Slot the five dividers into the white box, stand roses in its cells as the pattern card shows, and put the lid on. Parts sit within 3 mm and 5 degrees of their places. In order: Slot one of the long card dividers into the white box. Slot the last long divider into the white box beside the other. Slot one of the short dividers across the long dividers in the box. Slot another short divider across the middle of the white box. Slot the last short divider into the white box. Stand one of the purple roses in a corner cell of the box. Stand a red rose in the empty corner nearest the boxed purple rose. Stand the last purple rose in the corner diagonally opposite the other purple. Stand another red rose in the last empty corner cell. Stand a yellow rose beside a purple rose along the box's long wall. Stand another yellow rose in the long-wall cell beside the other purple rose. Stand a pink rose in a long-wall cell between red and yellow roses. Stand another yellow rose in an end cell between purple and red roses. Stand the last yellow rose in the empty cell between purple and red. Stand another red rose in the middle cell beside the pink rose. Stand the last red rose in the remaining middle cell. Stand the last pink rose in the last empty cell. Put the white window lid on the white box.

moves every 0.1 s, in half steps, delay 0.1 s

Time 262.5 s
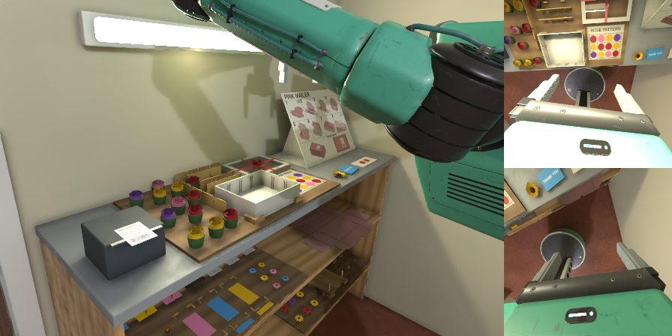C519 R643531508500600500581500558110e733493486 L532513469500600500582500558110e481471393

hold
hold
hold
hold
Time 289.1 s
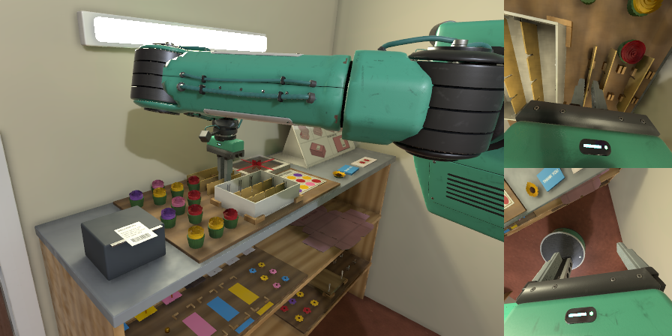C519 R644532509500600500582500558110e733494486 L483589472500600500425500566014e467510383

L499498498502500499486
hold
hold
hold
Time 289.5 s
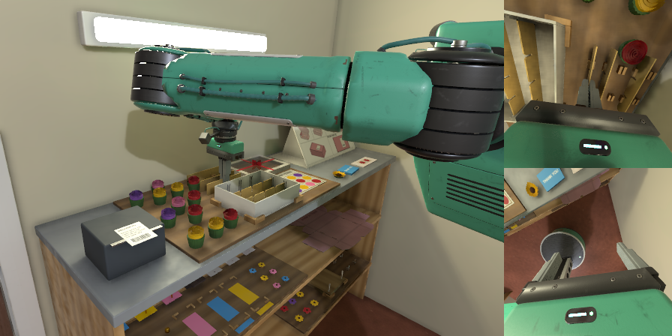C519 R644531509499600500582500558110e733494486 L483589472500600500425500566001e467510383

hold
hold
L501482497
L500464496500502500500
L505442487
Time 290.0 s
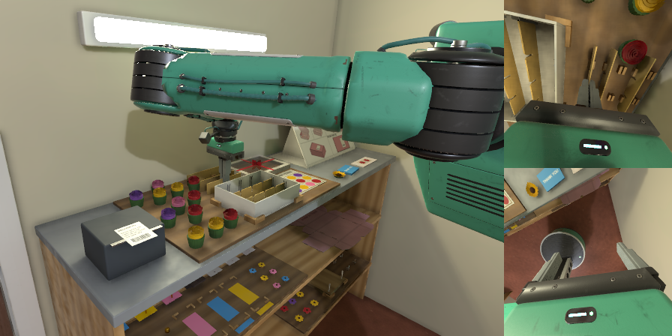C519 R644532509500600500582500558110e733494486 L483585472500600500425500566001e467509382

L511428478500508500500
L515444474500532500500
L517470472500554500500
L518486469500562500500
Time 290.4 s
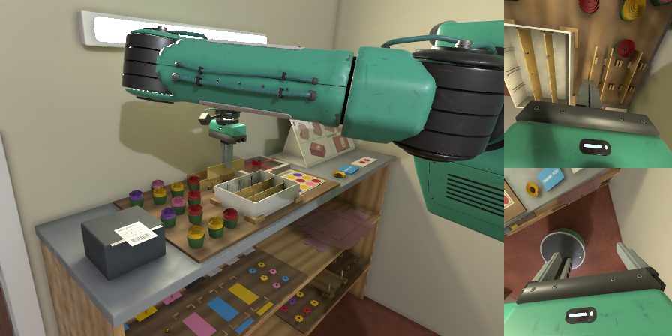C519 R644531509499600500582500558110e733494486 L486574467500600500437500578001e465504377

L519492466500562500500
L522496463500564500500e494496481
L523498460500564500500e494492474
L524498458500564500500
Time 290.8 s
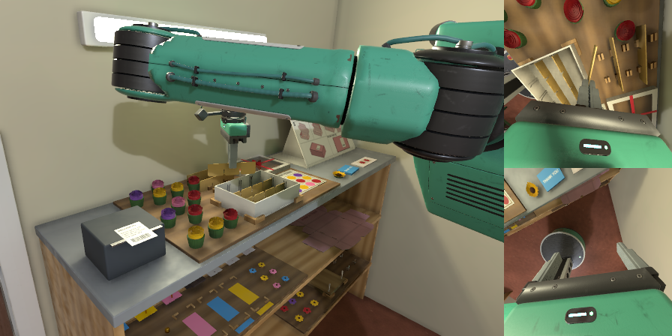C519 R644531509500600500582500558110e733494486 L490573460500600500482500598001e463502371

L524498458500564500500
L525498460499562498500
L525500460499562498500
L523500460500562500500
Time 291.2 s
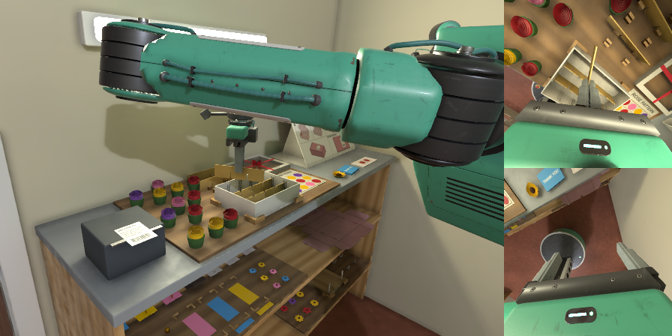C519 R644531509500600500582500558110e733494486 L496573450500600500536500593001e462503365

L522500463500558500500e494498481
L517500472500542500500e497498486
L511500480500526500500e499496492
L506500489499514498500
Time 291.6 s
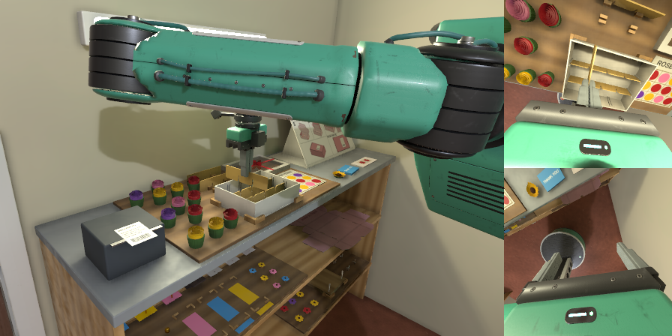C519 R644532509500600500582500558110e733494486 L500574444500600500565500576001e461503361

L501496497
hold
hold
hold
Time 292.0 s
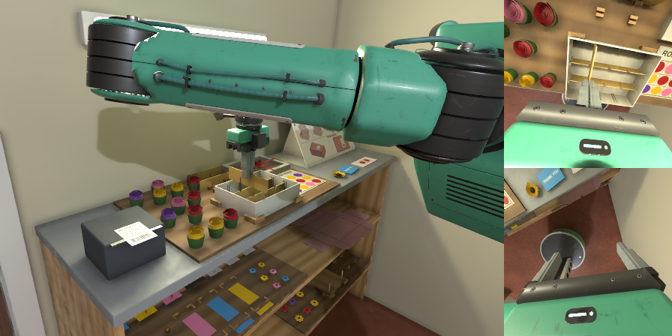C519 R644531509500600500582500558110e733494486 L500573444500600500566500575001e461503361

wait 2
L501508497
L501518497
L501524497
L499526498
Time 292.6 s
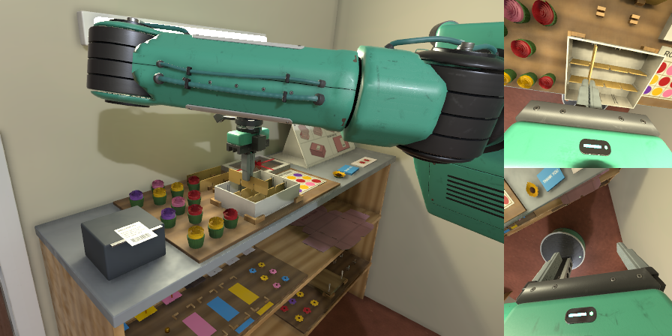C519 R644531509500600500582500558110e733494486 L500577444500600500566500575001e461504362

L501532497
L501538497
L501536497
L499528498
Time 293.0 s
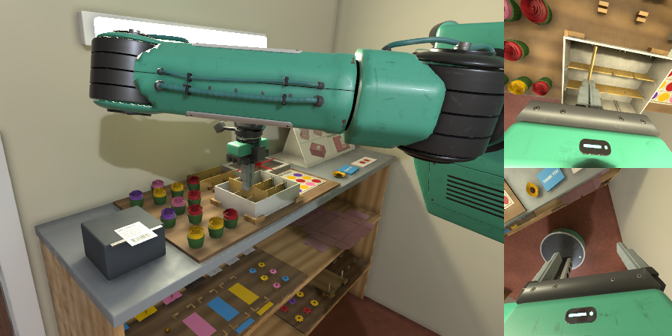C519 R644531509500600500582500558110e733494486 L500585444500600500566500575001e461508363

L499522498
L501514497
L501506497
hold
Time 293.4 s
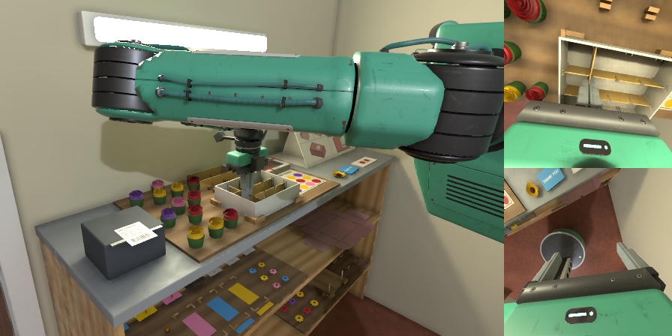C519 R644531509499600500582500558110e733494486 L500588444500600500566500575001e461510363

hold
L501504497501500502513
hold
L499500498
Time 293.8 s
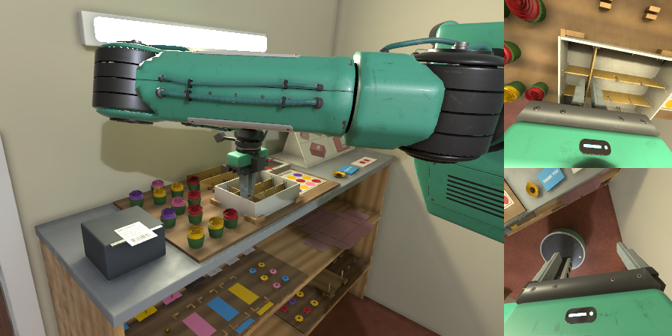C519 R644532509500600500582500558110e733494486 L500589444500600500566500575014e461510363

hold
L501488497
L501476497
L496456502500496500500
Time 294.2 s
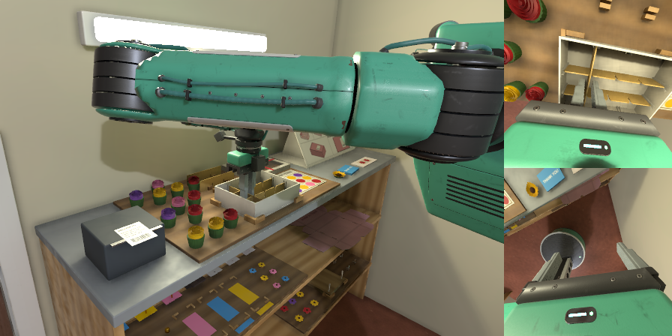C519 R644531509500600500582500558110e733494486 L500586444500600500566500575014e461509363

L491434510500492500500
L486438519500478500500e503468507
Re497498503 L479464528500456500500
L473488535499442498500
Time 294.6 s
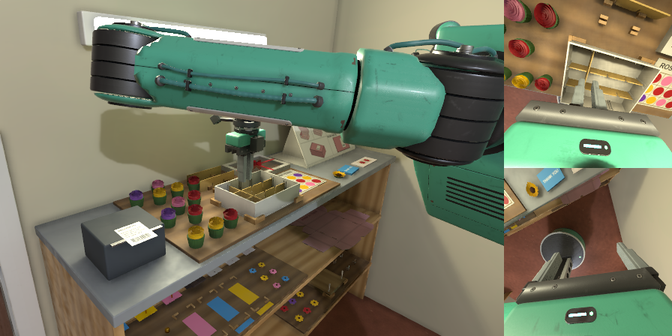C519 R644531509499600500582500558110e733494486 L497575448500600500551500586014e462503364

L469500541500438500500
L468506543500436500500
L469502545500438500500
L468502543500438500500
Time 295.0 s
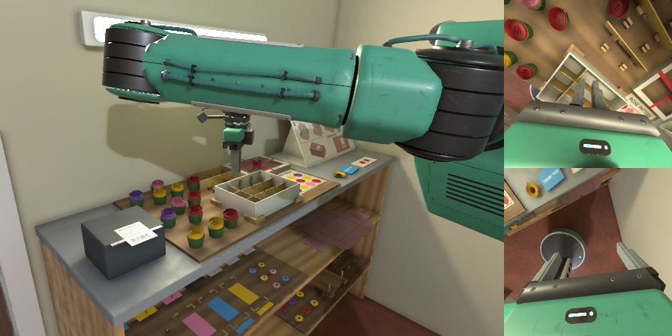C519 R644531509500600500582500558110e733494486 L490576458501600499505500600014e463504371

L468502543501436502500
L466502544501436502500
L466502544500438500500
L468502543500440500500
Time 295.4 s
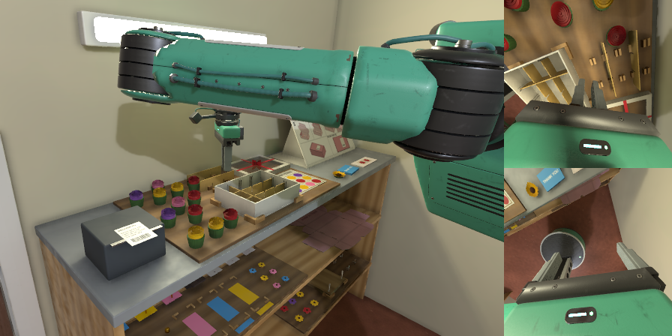C519 R644531509500600500582500558110e733494486 L483576469501600499457501590014e465505379

L469502541501440502500
L474502532501450502500
L483500522503466501500
L490498513503480501500
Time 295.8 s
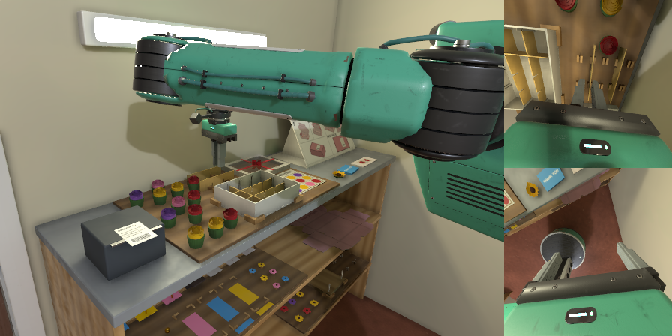C519 R644532509500600500582500558110e733494486 L477577476500600500427500568014e468506385

hold
hold
hold
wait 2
L500512496
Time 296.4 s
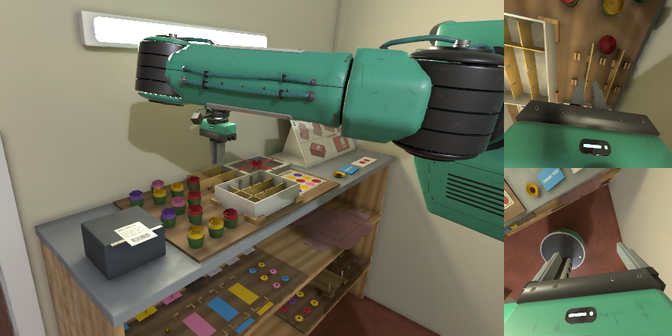C519 R644531509499600500582500558110e733494486 L477577477500600500425500566014e468506385

L502524495
L502536495
L501544497
L501540497
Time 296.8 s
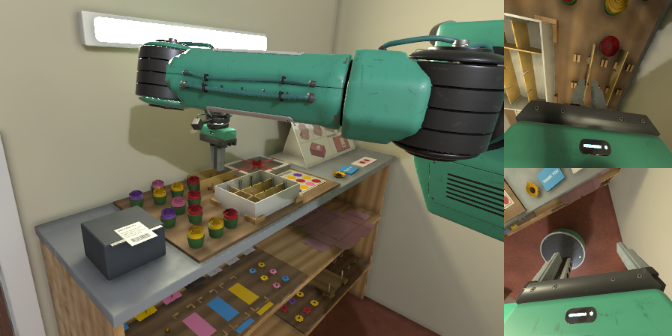C519 R644531509499600500582500558110e733494486 L477583477500600500425500566014e468510386

L501528497
L499512498
hold
hold
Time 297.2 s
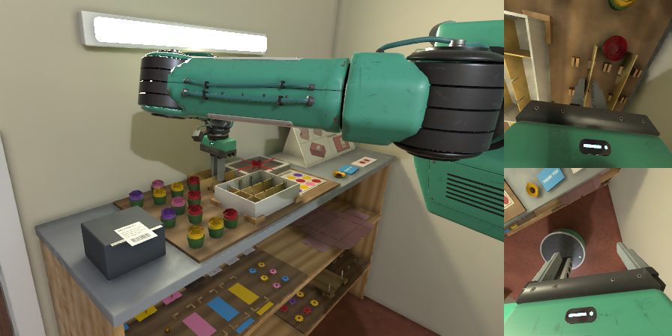C519 R644531509500600500582500558110e733494486 L477589477500600500425500566014e468512386

L501498497500502500486
hold
hold
hold
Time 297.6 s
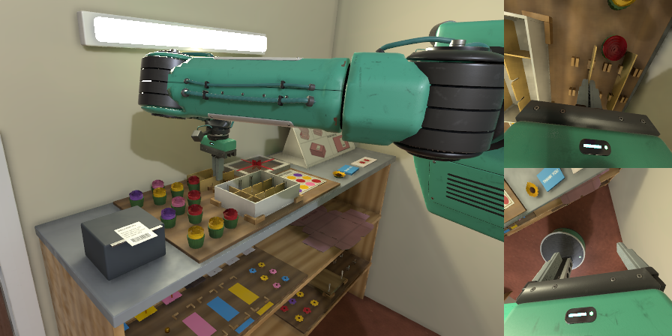C519 R644531509499600500582500558110e733494486 L477589477500600500426500567001e468512386

hold
hold
L499484498
L500464496e498480501
L509440490500502500500e498464494
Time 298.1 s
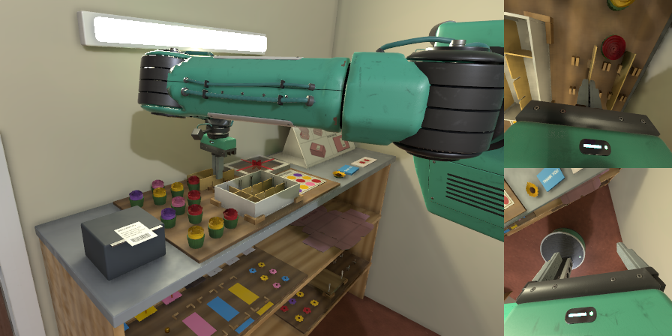C519 R644532509500600500582500558110e733494486 L477585477500600500426500567001e468510386

L519428484500508500500
L526442479500530500500
L527468476500552500500
L532488472499562498500
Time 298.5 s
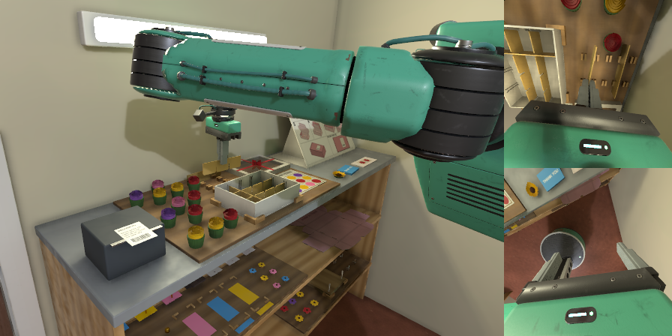C519 R644531509499600500582500558110e733494486 L483574473500600500442500582001e467504382

L537494468499564498500
L542496466500564500500
L543498463502562499500
L543498463500564500500
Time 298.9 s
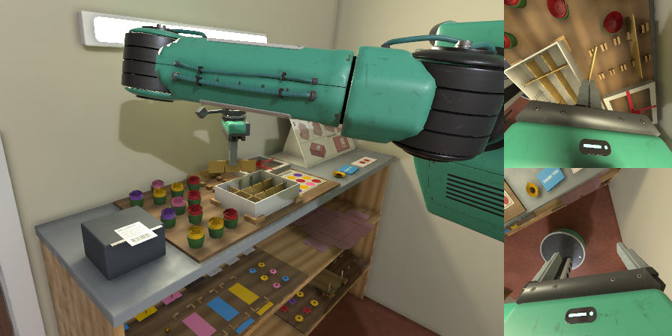C519 R644531509500600500582500558110e733494486 L492573466500600500488500599001e465504377

L542500466500564500500e497494486
Re496492502 L542500466500562500500
L544498465499562498500
L542498466499562498500
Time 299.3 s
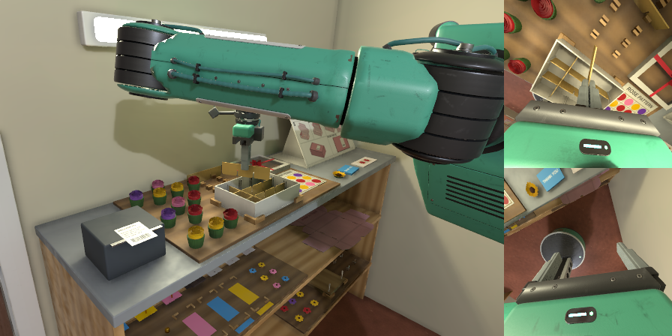C519 R644531509500600500582500558110e733493486 L501573459500600500536500593001e464502374

L538502467500558500500
L529498475500542500500
L518498482500526500500
L509500490500514500500
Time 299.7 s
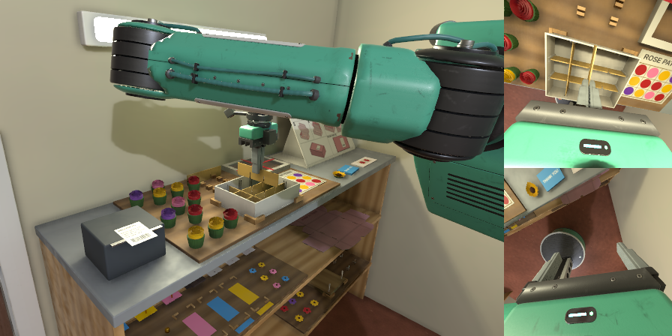C519 R644531509500600500582500558110e733493486 L508573453500600500565500576001e464502373

hold
hold
hold
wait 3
L501510497
